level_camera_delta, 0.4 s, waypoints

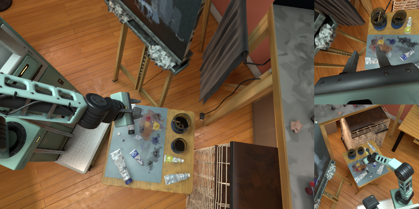R -48 626 185, 49 83 28, 18 21 -96, 46. Camera 1617, 4 95 31, 100 -4 0

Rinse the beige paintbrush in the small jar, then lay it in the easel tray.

R535527482496534493488
